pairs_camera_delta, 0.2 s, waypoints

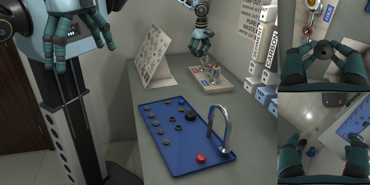R -115 -81 430, 7 86 51, 61 -44 66, 112, tips 19 -66 131, 19 66 131, -19 66 131, -19 -66 131. L 324 -214 1129, 6 86 50, -90 27 -35, 28, tips 19 22 130, 19 -22 130, -19 -22 130, -19 22 130. Base. Camera 586, -7 -86 -51

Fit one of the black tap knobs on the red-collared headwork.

R: position x=+0 y=+0 z=+0 | L: position x=+43 y=-48 z=+44 rotation rx=+0.4 ry=+0.3 rz=-0.1 grip=-15 thumb thumb_x=+0 thumb_y=-11 thumb_z=-3 index index_x=+0 index_y=+17 index_z=-6 middle middle_x=+0 middle_y=+18 middle_z=-6 ring ring_x=+0 ring_y=-17 ring_z=-6 | base forward=+0 left=+0 turn_left=+0.0
